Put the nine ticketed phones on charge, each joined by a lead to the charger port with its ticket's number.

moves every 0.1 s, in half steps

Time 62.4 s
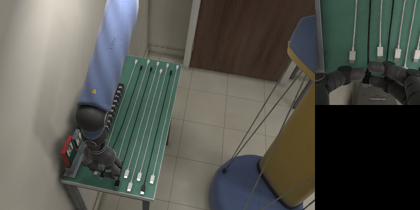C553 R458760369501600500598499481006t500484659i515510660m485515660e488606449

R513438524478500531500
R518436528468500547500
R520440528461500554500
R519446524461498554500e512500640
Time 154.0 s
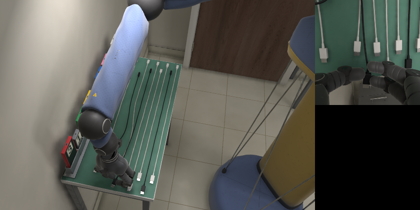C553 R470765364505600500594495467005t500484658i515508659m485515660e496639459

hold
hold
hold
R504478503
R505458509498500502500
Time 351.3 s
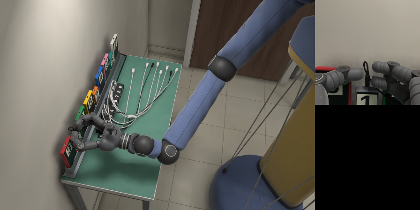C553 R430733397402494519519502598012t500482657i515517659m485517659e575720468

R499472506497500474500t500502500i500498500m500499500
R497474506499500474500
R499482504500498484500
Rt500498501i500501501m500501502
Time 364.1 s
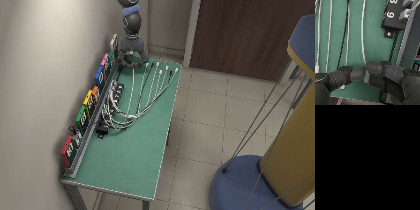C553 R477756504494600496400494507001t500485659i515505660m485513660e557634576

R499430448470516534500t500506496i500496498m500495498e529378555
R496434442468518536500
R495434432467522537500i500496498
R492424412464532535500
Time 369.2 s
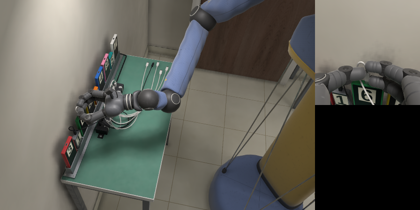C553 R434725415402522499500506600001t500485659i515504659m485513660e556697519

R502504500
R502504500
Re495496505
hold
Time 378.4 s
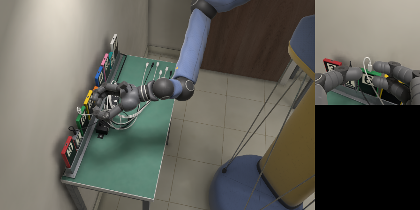C553 R450719416405530491490498599018t500479658i515519660m485520660e557690532

R545480585521486489500e541438614
R538484588516480486500e554420632
R533486582514480484500e554408632
R532488572512480484500e546402617
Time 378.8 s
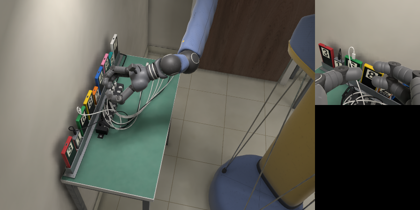C553 R459716433410541484477487597018t500479658i515519660m485519660e567676556

R526488563512480486500e520380606
R526490561512482486500e495356598
R526488563512482486500e479338587
R527490567510482487500e478328578
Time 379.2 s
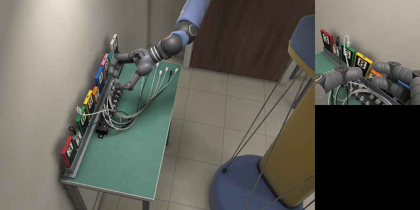C553 R464715446416550478464482592018t500479658i515519660m485519660e569651575

R529490567510480485500
R529490567512480484500
R534506574516478482500
R539534584521476477500
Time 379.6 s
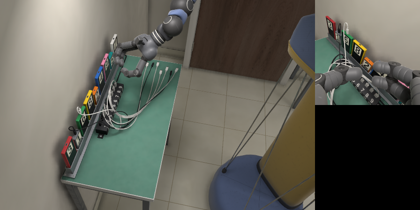C553 R470714460425560471450479584018t500479658i515519660m485519660e565618585

R545554593525472473500
R547562597527470472500
R550566600526470470500
R552568602526470470500
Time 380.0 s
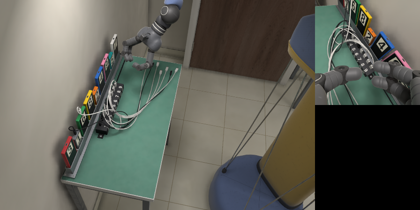C553 R480728479444577470431476568018t500479658i515519660m485519660e562593587

R552568602528470470500
R550568600528470470500
R546562591526476470500t500501500i500499499m500499499
R543554579526482468500t500504498i500496498m500497498
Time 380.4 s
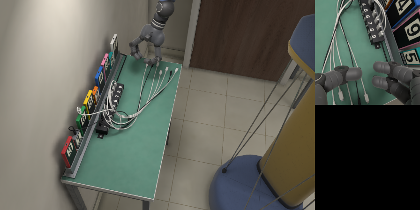C553 R490742500467591477414481548018t500479658i515519660m485519660e561587587

R539548567528486466500t500501500i500499500m500499500
R538546562528490466500t500504499i500497499m500497499
R535540554524492469500t500501501i500500501m500499501
R530532544521494473500t500502500i500498500m500498500
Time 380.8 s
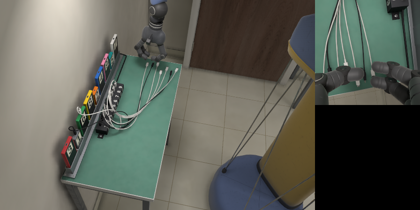C553 R498753514490599491408494538011t500483657i515517659m485516659e562600587

R522522531515494480500t500499501i500501501m500501501
R515514520513496488500i500500501
R509508509507498493500
R504500501
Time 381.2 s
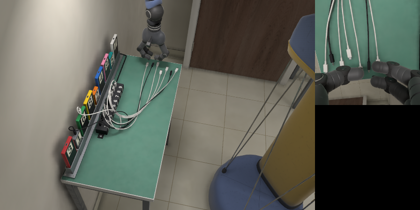C553 R502757519500600499407500535013t500482658i515517660m485517660e563609586

hold
hold
hold
hold
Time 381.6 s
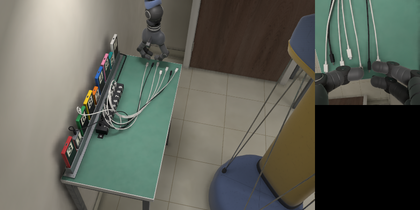C553 R502757519500600499407501535013t500482658i515517661m485517660e563610586

R502498500
hold
R502498500
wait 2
R500512498502496502500
R499528496503494504500
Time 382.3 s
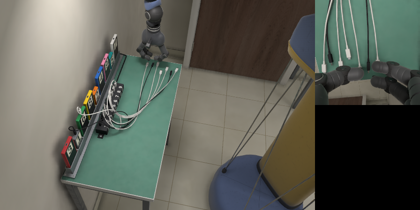C553 R501759519500600500406500534013t500482658i515517661m485517660e563611586

R499548496503490508500
R497556496505488509500
R501548496
R501532496501496504500
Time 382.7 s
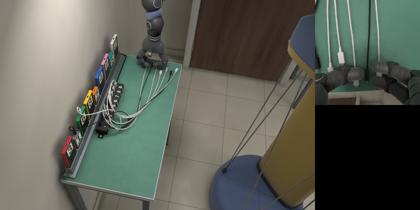C553 R500769519496600502404495528013t500482658i515517661m485517660e564622584

R502520498500498502500
R504516499
Rm500500501
hold
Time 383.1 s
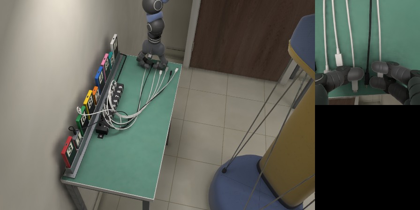C553 R500772518495600502404494527011t500482658i515516660m485515658e565624584

R502504500i500501500m500502503
Rm500503503
Rm500504504
R502500500m500505504
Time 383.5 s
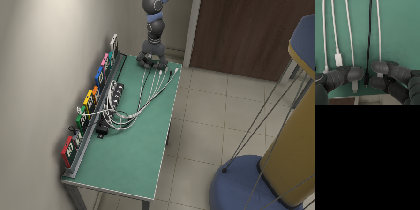C553 R500772518495600502404494527011t500482658i515516660m485514658e565624584

R502498500
R504496501t500500501m500506504
R504496501500498500500m500506504
R504498503m500506504
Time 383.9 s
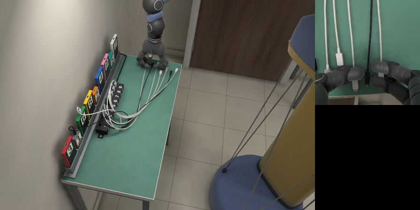C553 R501771519495600503404494526012t500482659i515517660m485516660e565624584

R504502501
R502504502
R502504500t500500499
R502504500498498498500
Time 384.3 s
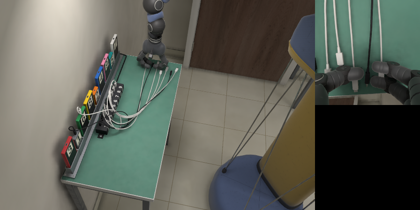C553 R501771519494600503404494526013t500482659i515517660m485516660e565624584

hold
hold
Rt500502500i500497500m500501503
Rt500505500i500495500m500496501
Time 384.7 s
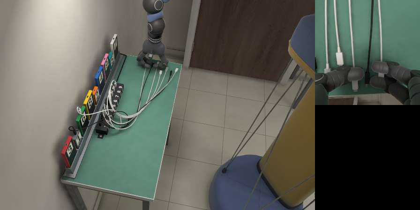C553 R501772519495600502403494526010t500483658i515516660m485515660e565623584

Ri500495500
Rt500504501i500495500m500496501
Rt500498500i500495500m500501501
Rt500498500i500495500
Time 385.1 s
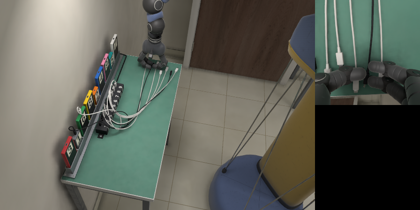C553 R501772519495600502403495525003t500485658i515510660m485511659e565624584

Ri500495500
Ri500494499
Ri500499499
Rt500503499i500498498m500500501
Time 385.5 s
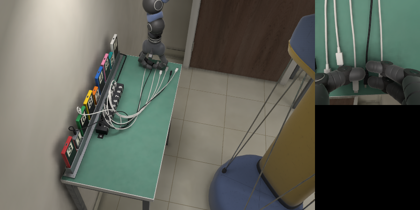C553 R501772519495600502403495526002t500484658i515507660m485511659e565624584

Rm500499500
hold
Rt500503499
R502494500
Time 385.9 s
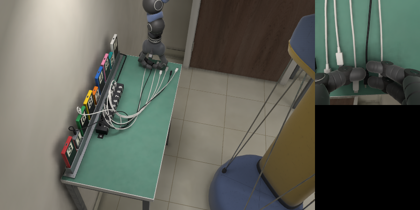C553 R501772519495600502403495525001t500485658i515507660m485511659e565624584

R502484500
R502478500
R502474500m500498500
R504472497t500503499i500497499
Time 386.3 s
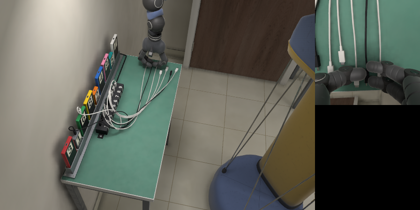C553 R501768519495600502403495525000t500486658i515507660m485512660e565621585

R502468498m500497499
R502472500t500504498i500496498m500496498
R502480500t500505498i500496498
Ri500495498m500496498
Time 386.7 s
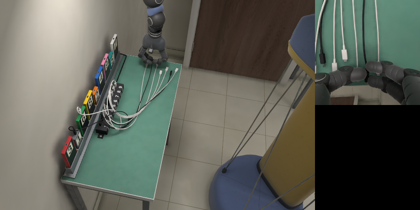C553 R501764519495600502403495525000t500487658i515506660m485511660e564616585

R502494500
Rt500505497m500495498
hold
Rt500506497
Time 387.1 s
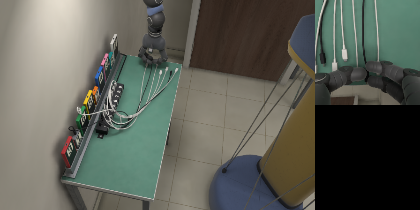C553 R501764519495600502403495526000t500487659i515506660m485511660e564616585

R501482496
R499464492i500495497
R490444483491504509500
R480432470481508521500
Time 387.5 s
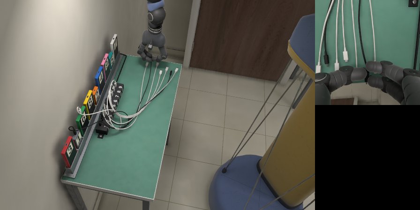C553 R499756517491600498404492528000t500487659i515506660m485511660e563610586

R471424463472512530500
R466428456466514535500
R463432450463518537500e502400500
R455432437461526539500e515446506
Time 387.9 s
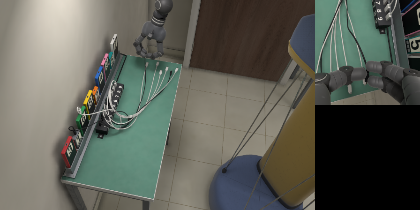C553 R492743508469593481411479540000t500487659i515506660m485511660e561584586

R443426417455540544500
R439422403454548546500
R443430401455546542500
R445444406461542539500
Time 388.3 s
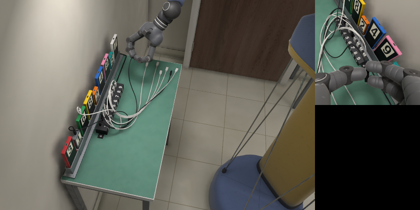C553 R478728489437572471436473572000t500487659i515506660m485511660e563586588

R446458410465540537500
R451472418470538532500
R456486429475532527500
R461498436479528523500
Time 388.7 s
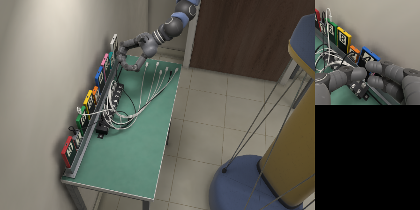C553 R467723473418552477461478589000t500487659i515506660m485511660e564613586

R464502438481526521500
R462502440483526520500
R464502440483526520500
R464504444483524520500
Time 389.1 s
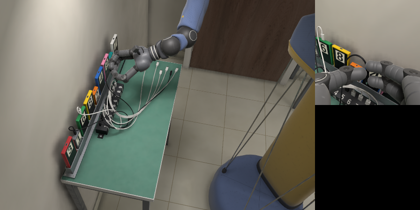C553 R459724462409539486479486597000t500487659i515506660m485511660e566645576

R466504442483524520500e509652416
R463506446484526518500
R454514458484532514500
R446522475481538511500
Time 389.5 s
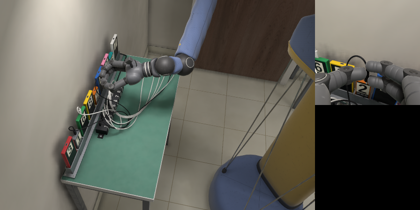C553 R449726453404528500499497600000t500487659i515506660m485511660e567675558

R450528488483538508500
R457528498486532504500e496576406
R472520504492524501500
R482510504494516501500
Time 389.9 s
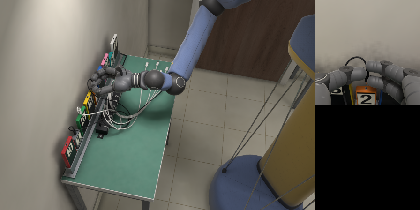C553 R441731453405527516519506598000t500487659i515506660m485511660e567691539

R494506501
hold
hold
hold
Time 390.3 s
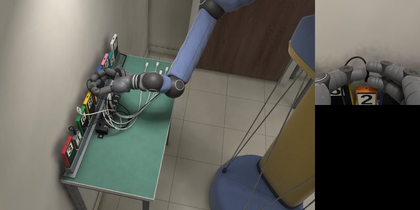C553 R440732453405527518521507598000t500487659i515506660m485511660e567693536

hold
hold
hold
hold
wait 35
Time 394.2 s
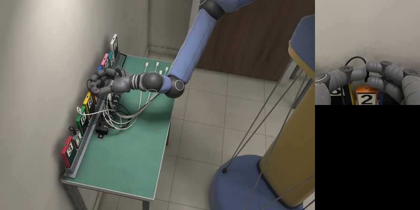C553 R440732453405527518521507597000t500487659i515505660m485511660e567694536

hold
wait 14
R504502499503498504500
R510506499505498509500
R512508496505498509500
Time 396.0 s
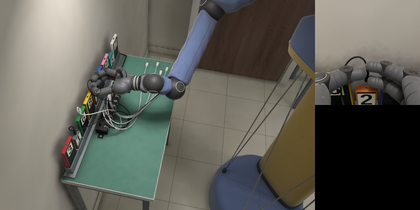C553 R441732453404523518520506598000t500487659i515505660m485511660e568694535

R512510496505498507500
R508502497503500506500t500505497i500496498
R508500497501500504500
hold
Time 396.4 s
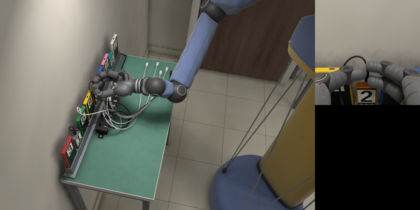C553 R442734452404520518520506598000t500487659i515505660m485511660e569696534

hold
hold
R502498500
R502500500t500506497
R500502500
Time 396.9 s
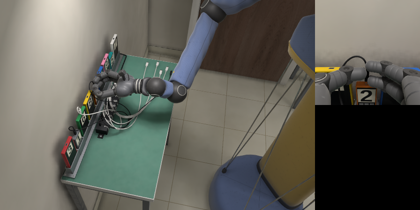C553 R442734453404520518520506598000t500487659i515505660m485511660e569696534

R500502500i500495497
R500500500m500495498
R500502500
R500504500
